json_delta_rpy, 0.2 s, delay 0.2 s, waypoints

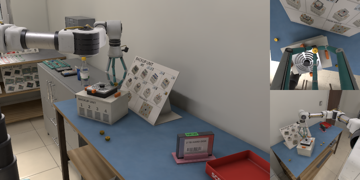R 609 -161 1000, 0 0 -100, -29 -96 0, 25, tips 0 -19 200, 17 9 199, -16 9 200. Base. Camera -35 -1371 1463, 50 79 -35, 85 -53 1

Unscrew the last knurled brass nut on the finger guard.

{"arm": {"position": {"x": 0.1, "y": -0.4, "z": -0.1}, "rotation": {"roll": 0.1, "pitch": 0.0, "yaw": 12.0}, "grip": 0.01, "thumb": {"thumb_x": 0.0, "thumb_y": 11.0, "thumb_z": -2.8}, "index": {"index_x": -12.3, "index_y": -6.3, "index_z": -3.8}, "middle": {"middle_x": 13.8, "middle_y": -7.6, "middle_z": -4.9}}, "base": {"forward": -0.2, "left": -0.2, "turn_left": 0.0}}
